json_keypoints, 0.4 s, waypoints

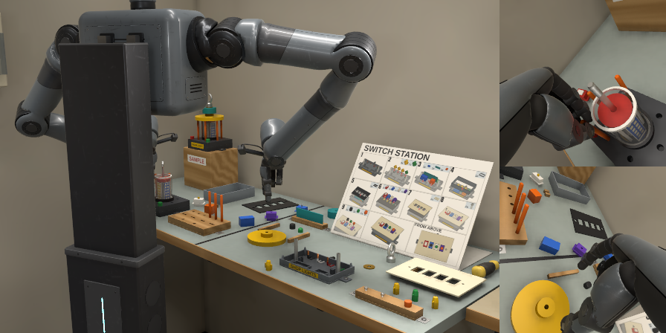R 340 -209 141, 0 0 -100, 93 37 0, 46, tips 16 4 123, 27 88 125, 6 44 75, -13 40 66. L 455 284 123, 4 0 -100, -72 -69 -3, 0, tips 17 -37 124, 24 -54 125, 6 -52 125, -13 -41 61. Base. Camera -1151 -834 581, 89 41 -21, 42 -91 -1
{"right": {"points": [340.2, -209.3, 261.5, 309.7, -221.5, 141.4, 370.9, -197.0, 141.5], "thumb": [16.3, 3.5, 123.3], "index": [27.3, 88.3, 125.1], "middle": [5.6, 43.6, 74.8], "ring": [-13.1, 40.2, 66.3]}, "left": {"points": [450.5, 283.3, 242.8, 447.9, 276.9, 122.5, 462.3, 290.8, 123.2], "thumb": [16.6, -36.7, 123.5], "index": [24.1, -54.3, 124.6], "middle": [5.6, -51.9, 124.6], "ring": [-13.3, -41.3, 60.9]}, "base": [0.0, 0.0, 0.000]}

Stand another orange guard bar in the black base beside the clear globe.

{"right": {"points": [340.4, -209.2, 261.4, 309.8, -221.4, 141.4, 371.1, -196.9, 141.5], "thumb": [16.4, 3.6, 123.4], "index": [26.8, 88.0, 125.1], "middle": [5.6, 43.8, 74.5], "ring": [-13.2, 40.2, 66.4]}, "left": {"points": [450.6, 283.5, 242.5, 441.6, 271.1, 122.0, 468.6, 297.1, 123.2], "thumb": [16.6, -29.5, 123.5], "index": [25.3, -65.7, 124.7], "middle": [5.6, -66.0, 124.5], "ring": [-13.3, -40.3, 63.9]}}
